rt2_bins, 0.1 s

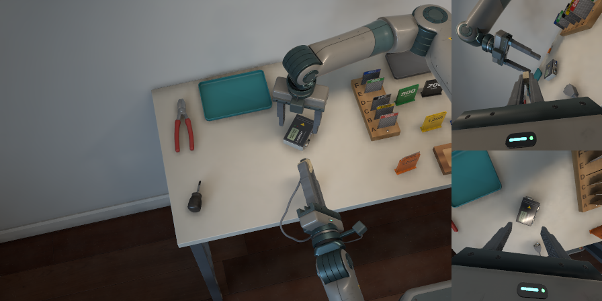R 430 -609 112, 1 1 -100, -88 48 0, 79. L 450 -468 133, -1 -100 -2, -56 3 -82, 14. Camera 665 144 1473, -2 -47 -88, -98 20 -8

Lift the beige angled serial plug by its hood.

0 127 126 121 128 129 125 97 128 129 129 128 166 131 255
